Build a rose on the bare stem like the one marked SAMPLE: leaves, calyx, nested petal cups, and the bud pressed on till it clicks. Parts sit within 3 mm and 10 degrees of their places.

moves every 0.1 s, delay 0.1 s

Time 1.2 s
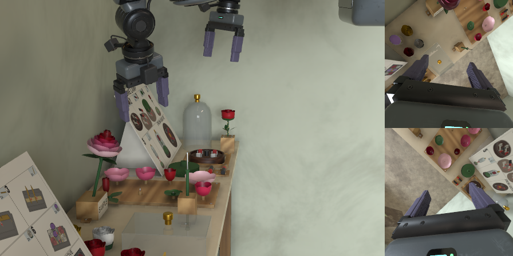C512 R516544674486599497428492568094e590446697 L468564571504595532580477556094e496490484

hold
R508500503500503500500 L507500494
R521500507500508500500e524508503 L518500486
R532500509500511500500e531491496 L528500478e506499470
R539500512500514500500e532472488 L533501474e507494465
R542500515500516500500e534467483 L536500472e510496463
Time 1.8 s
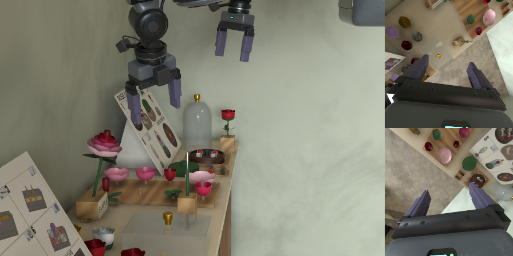C512 R526544677486599499437492577094e599446697 L477563564504595532580478556094e498491476

R547501515500517500500e535469479 L540500470
R547501514500516500500e535473478 L543501467
R538500512500513500500 L543500467
R525500508500509499500 L539500469
R512500504500505499500 L531500476
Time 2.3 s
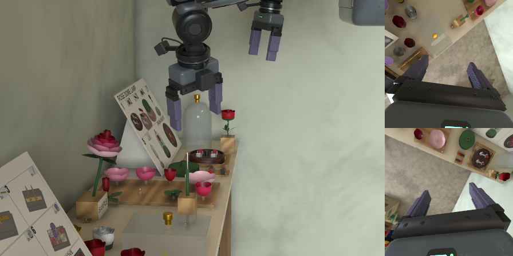C512 R548544684486599503461492592094e617431687 L499563547504595532580478556094e506491455

L521500484
L510500493
L502500498
hold
hold
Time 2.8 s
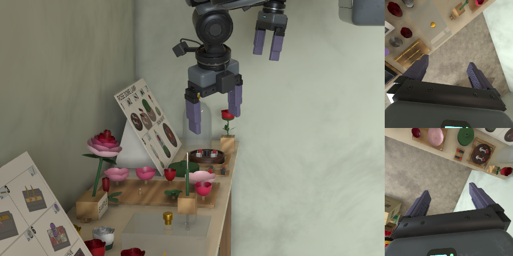C512 R550544685486599503463492593094e619429685 L507564541504595532580478556094e511491446

R500499500 L500499500
R500494500e501494500 L500494500e500493500
R500485500e501486500 L500485500e500484500
R499478500e501479499 L499478500e500479500
R500476500e502477498 L500476500e499478500
R500477500e502478498 L500477500e500479500
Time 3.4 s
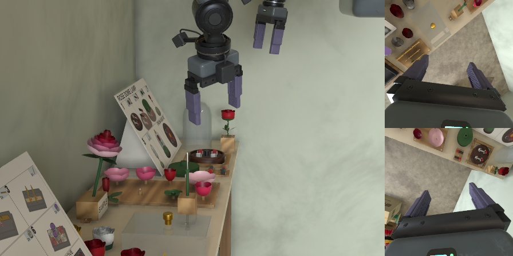C512 R550538685486599503463492593094e619424685 L507557541504595532580477556094e511485446

R500480501e501480500 L500480500e500480500
R500486501e498483503 L500487500e500483500
Re499491504 L500495500
hold
hold
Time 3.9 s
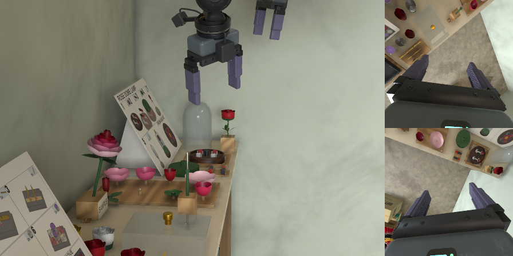C512 R550529685486599503463492593094e619415685 L507549541504595532580478556094e511475446

hold
hold
B501500500
B509500500
B523501500
B537501500
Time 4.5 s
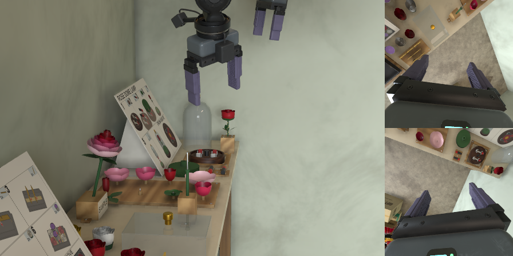C512 R549529685487599503463492593094e618415686 L506549541505595532580477556094e510476447

B548501500
B555501500
B558501500
B555501501
B549501501
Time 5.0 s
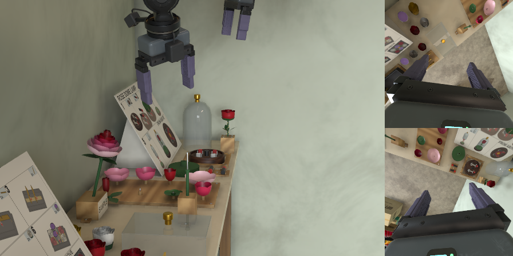C512 R523529688486599503463492593094e592415688 L479549544504595532580478556094e484476449

B538501500
B525501500
B511500500
hold
hold
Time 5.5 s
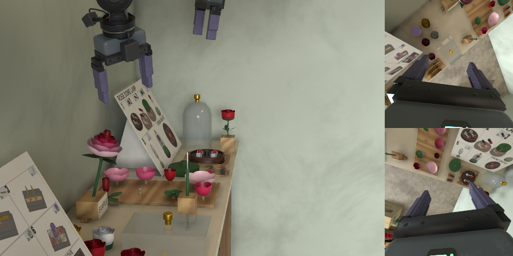C512 R504529690486599503463492593094e573415690 L460549546504595532580478556094e466476451

hold
hold
hold
R494511494500505500460
R487523489499511500460
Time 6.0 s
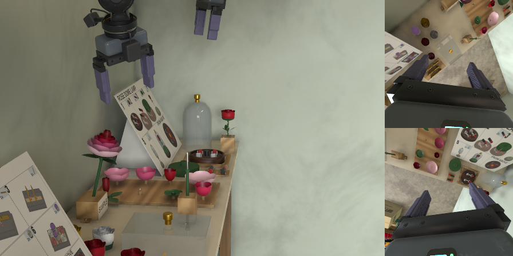C512 R505529690486599503463492593094e574415690 L462549546504595532580477556094e466476451

R484529485499515500460
R484529484499518500500
R484529484499518500460
R485528485499518500463
R486526486499518500500
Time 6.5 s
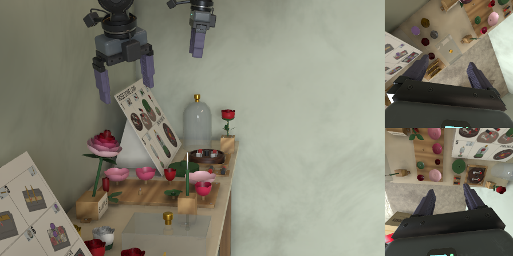C512 R497544682488599505491494599061e561433702 L461549546504595532580478556094e466476451

R487525486499518500500
R487524487499518500500
R487523488499519500500
R487523489499519500500
R487523489499518500500
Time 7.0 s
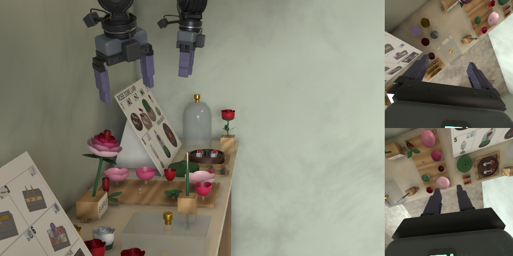C512 R489558675490599506526497596038e554462707 L461549546504595532580478556094e466476451

R487522489499518500500
R488522489499518500500e484532493
R488521490499518500500e482521494
R487520491499518500500e482518494
R488521490499518500500e482516494
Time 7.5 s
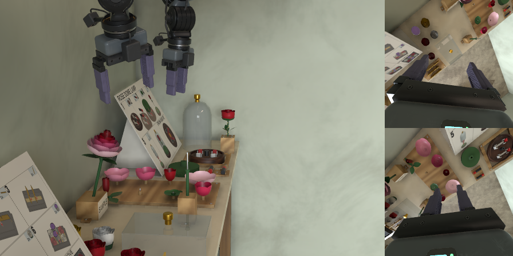C512 R482570669493600507558499582038e546483704 L461549546504595532580478556094e466475451

R488521490499518500500e482514494
R487521491499518500500e483516492
R487521491499518500500e484515492
R487521491498518500500e484513492
R487520492498518500500
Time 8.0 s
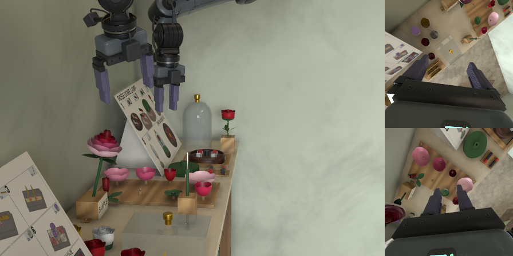C512 R475582664495600506582500557038e535492700 L461549546504595532580478556094e466476451

R487521492499518500500
R486521491499518500500
R486521491499518500500
R486521492499519500500
R486522492499519501500
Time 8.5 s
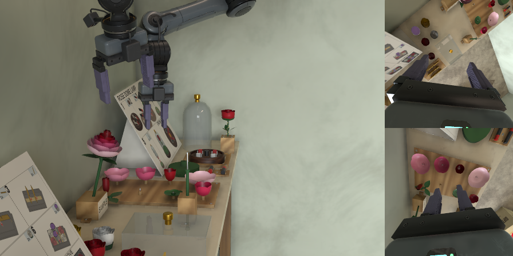C512 R468594659498600505597501525038e528501693 L461549546504595532580478556094e466476451

R485523492499518501500
R484524492499518500500
R483524492499518500500
R482524492499518500500
R482525492499518500500
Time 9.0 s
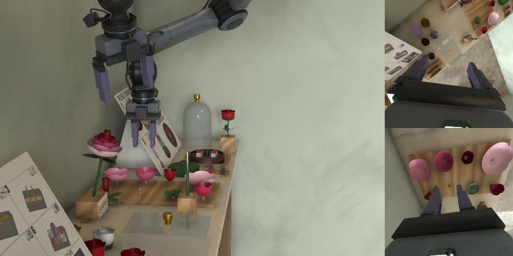C512 R459607655499600503599501489038e521511684 L461549546504595532580478556094e466476451

R481527492498518501500
R480529492498518501500
R479530493499517500500
R478529493499516500500
R483525493500511500500
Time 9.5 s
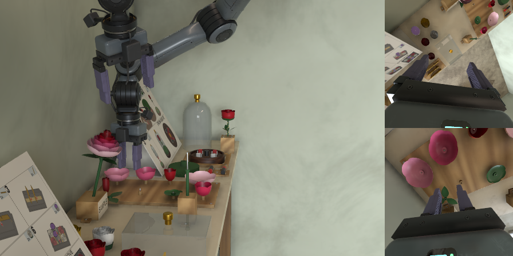C512 R448622651500600500590500456038e511519670 L461549546504595532580478556094e466476451

R490520495500506500500
R495514497
R497509498
R499505498
R500503499
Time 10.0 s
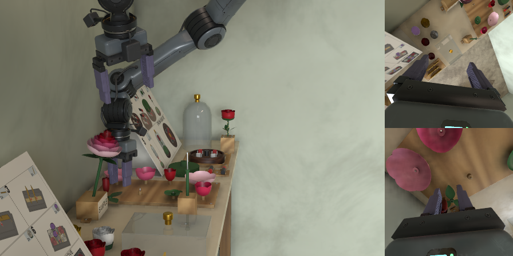C512 R443632648501600499584499446038e504521659 L461549546504595532580478556094e466476451

R500502499
hold
hold
hold
hold
hold
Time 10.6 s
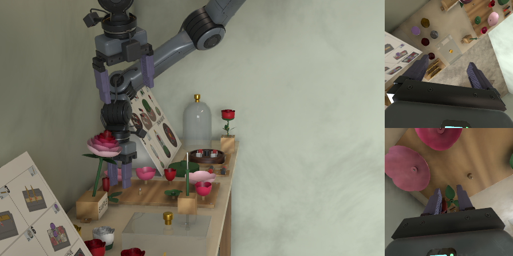C512 R442633647500600500584500446038e504522658 L461549546504595532580477556094e466476451

hold
R501500500
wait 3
R500485500
R501474501
R505486508
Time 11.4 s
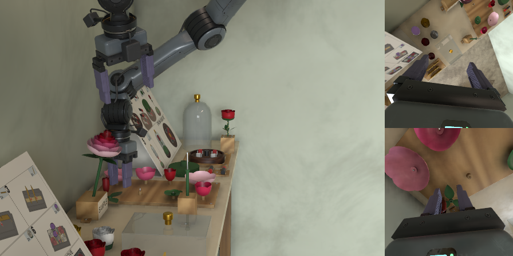C512 R443631647500600500584499446038e505521660 L461549545504595532580477556094e466476451

R508505510500500500500
R505514504
R498514498
R494511494
R496507495
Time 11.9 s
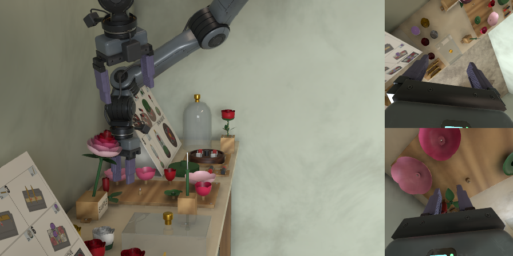C512 R444632650500600500584500446038e506521662 L461549546504595532580477556094e466476451

R498504497
R499502499
R499501499
hold
hold
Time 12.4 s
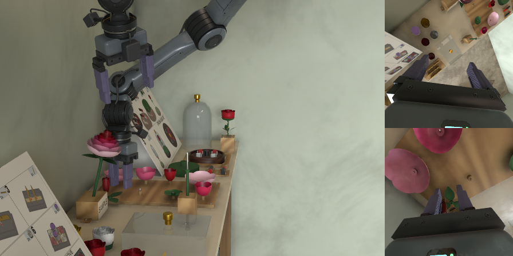C512 R443634648500600500584500446038e504522659 L461549546504595532580477556094e466476451

hold
R500485500
R501474501
R503485507
R506503509
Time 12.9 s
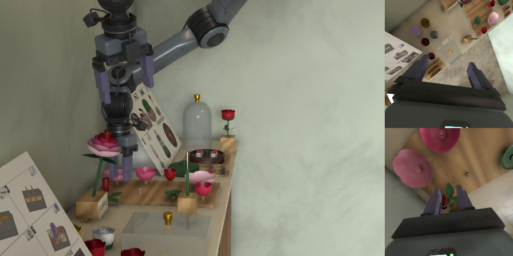C512 R443627649500600500584500446038e507521664 L461549546504595532580477556094e466476451

R503513503
R498514497
R495511494
R496507495
R497504497
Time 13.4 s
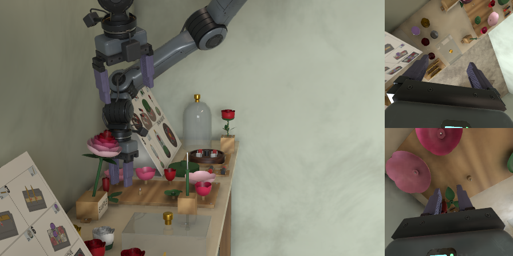C512 R443633648500600500584500446038e505522660 L461549546504595532580478556094e466476451

R498503499
hold
hold
hold
R500485500
R501474501
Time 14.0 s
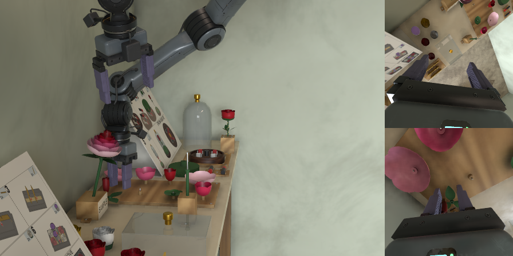C512 R443634648500600500584500446038e504522658 L461549546504595532580477556094e466476451

R504484507
R508503508
R504513502
R498515497
R494511494
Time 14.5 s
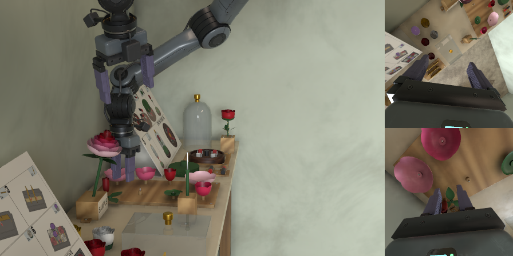C512 R445630650500600500584500446038e507521663 L462549546504595532580477556094e466476451

R496507495
R497504497
R499502499
R499501499
R500501500
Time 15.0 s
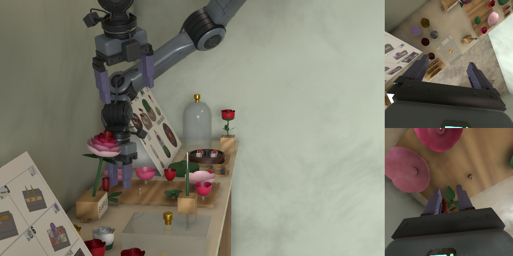C512 R443634648500600500584500446038e504522658 L461549546504595532580477556094e466476451

hold
hold
R500485501
R501474501
R504484507
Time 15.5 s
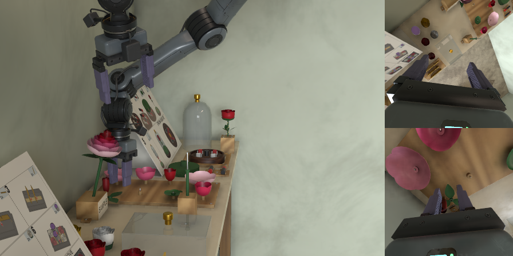C512 R443630648500600500584500446038e505522660 L461549545504595532580477556094e466476451

R508502508
R505513503
R498515497
R494511494
R496507495
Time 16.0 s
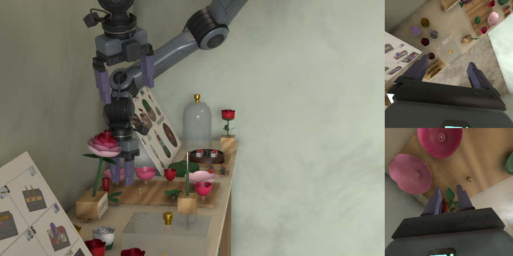C512 R444632649500600500584500446038e506522661 L461549546504595532580477556094e466476451

R498504497
R498502499
R499501499
hold
hold
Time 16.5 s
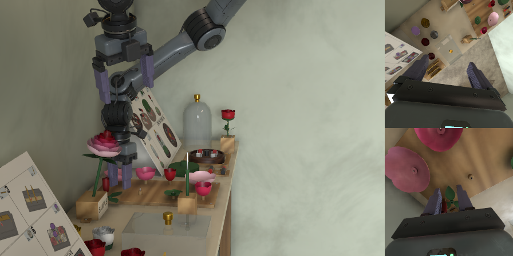C512 R443634648500600500584500446038e504522658 L461549546504595532580477556094e466476451

hold
R499504499
R499508497
R498510496
R498510496
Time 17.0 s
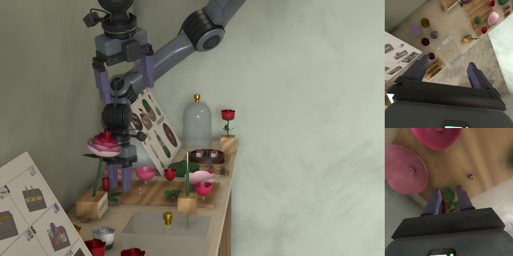C512 R442636647500600500584500446038e503522656 L461549546504595532580477556094e466476451

R498507497
R499504498
hold
hold
hold
R500501501500500500485
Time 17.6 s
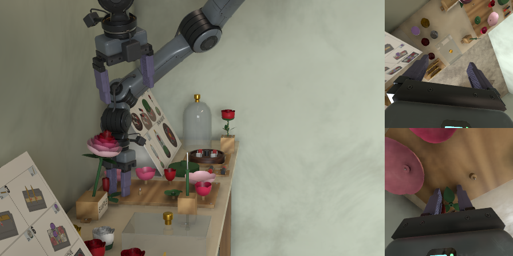C512 R442639646500600500585500447038e501523652 L461549546504595532580477556094e466476451

hold
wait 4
R501501499
hold
R501501499500500500495
hold
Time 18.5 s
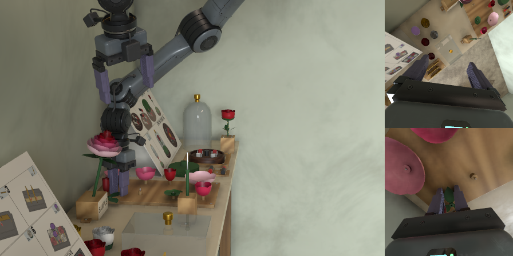C512 R442639646500600500585500447026e501523652 L461549546504595532580477556094e466476451

hold
R507500497
R515498494
R521494492500499500500
R523488490500498500500
R529479487500496500500
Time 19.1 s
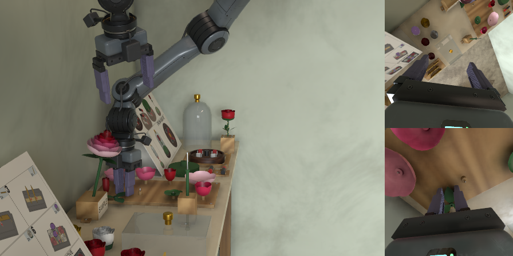C512 R447638644500600500585500447026e508524658 L461549546504595532580477556094e466476451

R535470484500493500500
R537466482499491499500
R535464481499490499500
R534464482500490499500
R535464482500490499500
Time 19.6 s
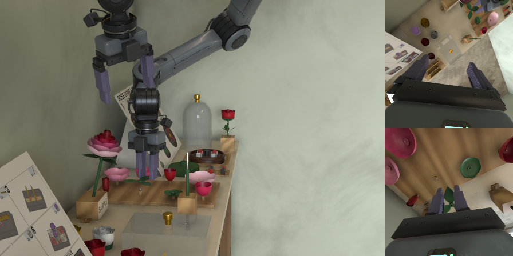C512 R465621635499600500591500459026e524523673 L461549546504595532580477556094e466476451

R535464481500489500500
R534463481500490500500e502485516
R534464481500491499500e490478517
R533465481500491499500e483477514
R530470482500493499500e481482509
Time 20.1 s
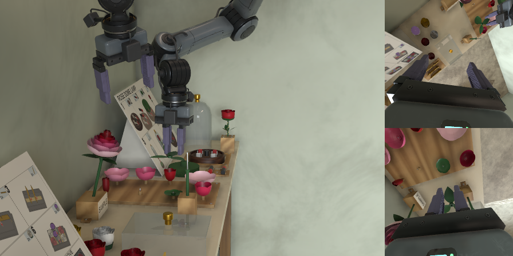C512 R485601625499600500597501477026e528516682 L461549546504595532580477556094e466476451

R523477484500495499500e481487504
R512490487e484493498
R503502490500499499500e488499495
R499506493e491501496
R499505495e493499498
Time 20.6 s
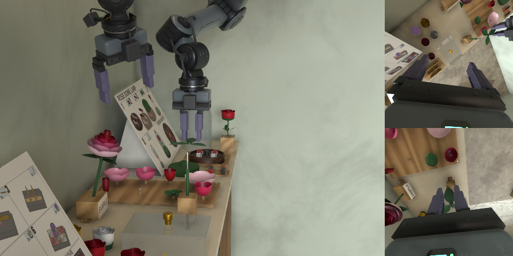C512 R495592617500600500599500485026e520510684 L461549546504595532580477556094e466476451

R498503498e494497499
R499502499e495496500
hold
hold
hold
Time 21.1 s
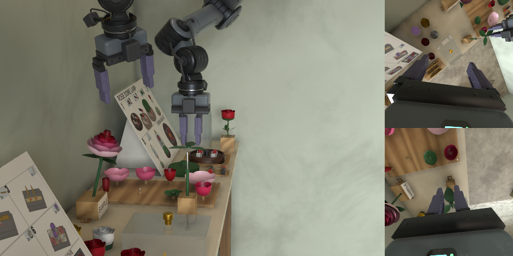C512 R494594615500600500599500485026e517509683 L461549546504595532580477556094e466475451

R499500494
R498500489e488501493
R498501487e485500492
R498501490e487500493
R499501494e491498496
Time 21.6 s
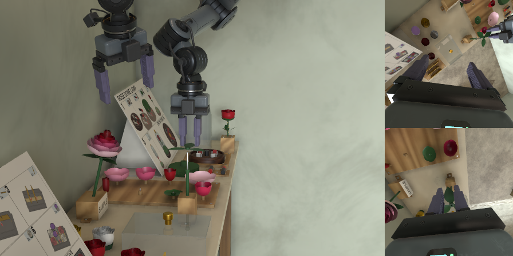C512 R494594611500600500599500485026e513509681 L461549546504595532580478556094e466476451

R500502497e494497498
R500504498e495497500
R500507499e497498500
R500513500e501501500
R500519500
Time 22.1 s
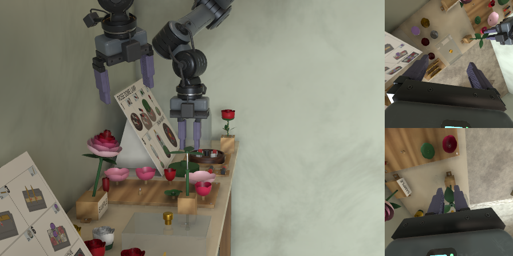C512 R493596610500600500599500485026e509508679 L461549546504595532580477556094e466476451

R501522500
R500520500
R500513500
R500506500500500500510
R500502500499500500508
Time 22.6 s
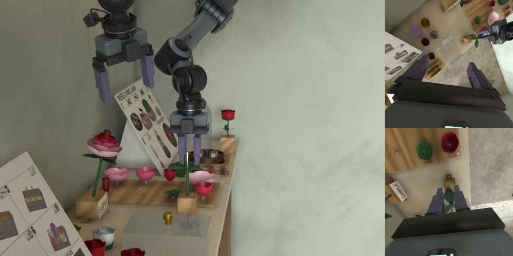C512 R493606610500600500599500485026e511511678 L461549546504595532580477556094e466475451

hold
R500499500500500500500
hold
hold
hold
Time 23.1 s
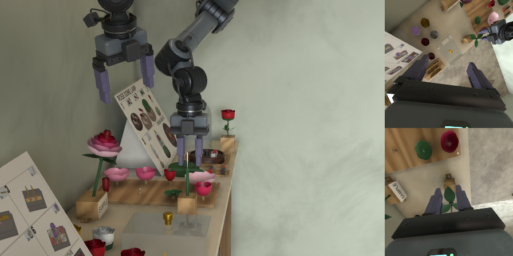C512 R493606609500600500599500485034e512511678 L461549546504595532580477556094e466475451

hold
R499490503501496501500
R497482507503492501528
R493485514504489502500
R491492519505485503500
R492499522506483503500
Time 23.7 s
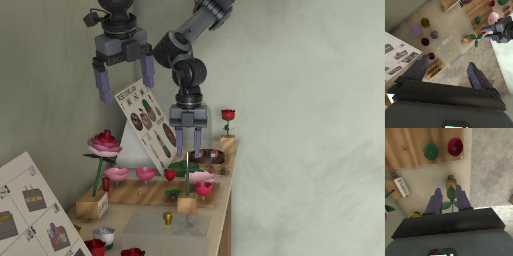C512 R492601613498600503600502495034e510508679 L461549546504595532580477556094e466475451

R492504520506483503500
R492508518506483503500
R492509516506483503500
R493510515506483503500
R493510514505483503500
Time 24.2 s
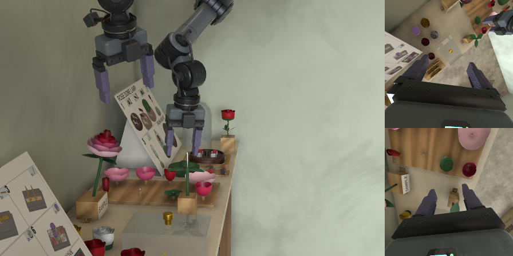C512 R487603623490599512596507528062e511505683 L461549546504595532580477556094e466476451

R494511514505483503500e500493505
R494511513506483503500
R494512512506483503500
R495513511505483503500
R495514511505483503500
